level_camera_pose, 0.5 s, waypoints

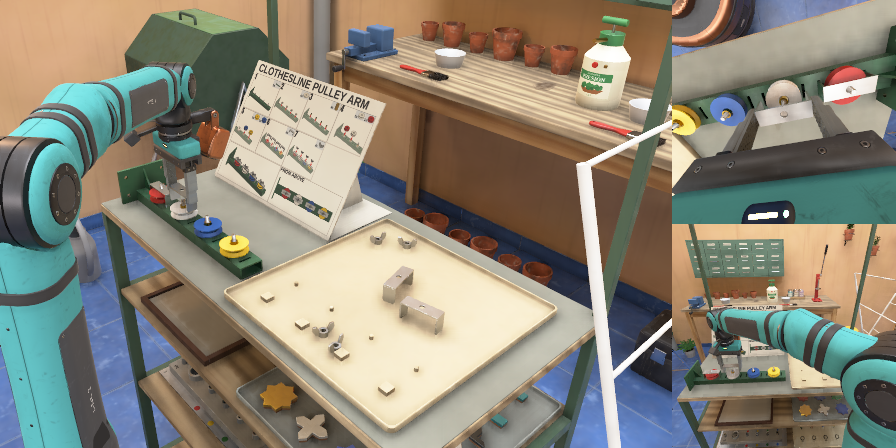R -310 583 1161, 0 100 0, -66 0 75, 72. Camera 667, 1 49 87, 100 -2 0
R423646540500600500434500575072

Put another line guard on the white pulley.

R422649540500600500433500574060
